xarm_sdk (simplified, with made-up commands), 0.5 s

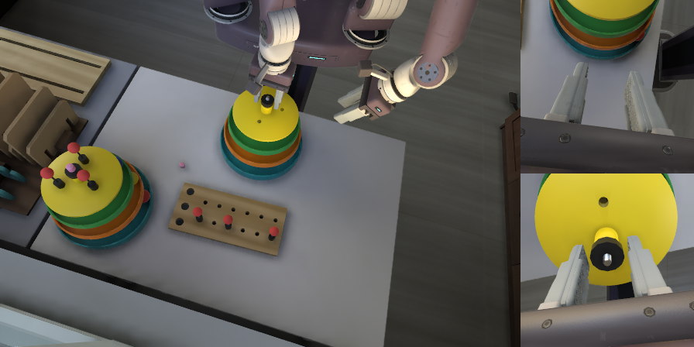R 307 -38 221, -1 -1 -100, -18 -98 1, 43. L 317 147 245, -8 -53 -84, -99 14 0, 40. Base. Camera 837 -24 887, -44 0 -90, -16 98 8
right.set_servo_cartesian([306.9, -38.2, 221.3, 179.6, 0.5, -10.2])
right.set_gripper_position(385)
left.set_servo_cartesian([317.3, 147.2, 244.5, 179.7, -32.4, -98.1])
left.set_gripper_position(365)
base.move(0.0, 0.0, 0.0)

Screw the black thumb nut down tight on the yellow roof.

right.set_servo_cartesian([307.7, -37.9, 221.1, 179.8, 0.8, 14.4])
left.set_servo_cartesian([317.2, 147.1, 244.6, 179.7, -32.4, -98.1])
base.move(0.0, -0.1, 0.0)
